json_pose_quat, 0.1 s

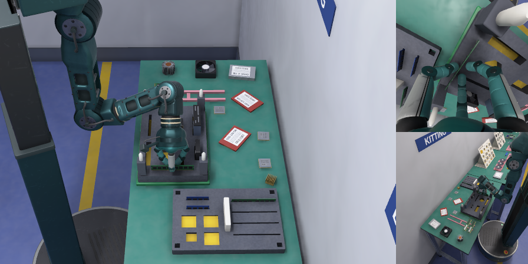R 260 -173 72, 0 0 -100, 37 93 0, 19, tips 0 -17 153, 16 9 153, -16 9 153. Base. Camera -128 -1233 1351, 29 64 -71, 92 -40 1
{"arm": {"position": [0.260, -0.173, 0.072], "rotation": [0.000, 0.188, 0.982, 0.000], "gripper": 0.019, "thumb": [0.000, -0.017, 0.153], "index": [0.016, 0.009, 0.153], "middle": [-0.016, 0.009, 0.153]}, "base": [0.000, 0.000, 0.000]}

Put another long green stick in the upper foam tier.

{"arm": {"position": [0.260, -0.173, 0.073], "rotation": [0.000, 0.188, 0.982, 0.002], "gripper": 0.011, "thumb": [0.000, -0.014, 0.152], "index": [0.012, 0.007, 0.152], "middle": [-0.012, 0.007, 0.152]}}
